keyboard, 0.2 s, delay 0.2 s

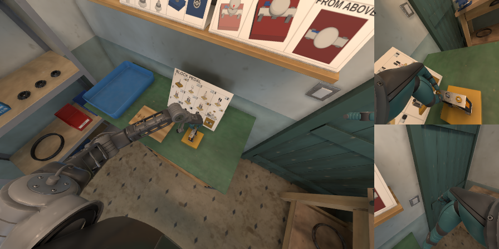R 415 234 133, 0 82 57, 100 0 -1, 96, tips 15 -12 123, 21 106 124, 4 106 125, -13 107 122. L 53 706 324, -1 100 0, -97 0 -24, 4, tips 15 -33 124, 16 -60 124, 6 -45 63, -10 -43 55. Base. Head 31 64. Camera 846, 0 90 44, 100 0 0

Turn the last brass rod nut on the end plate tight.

L> index 0 -2 1 middle 0 1 1 ring 0 0 1
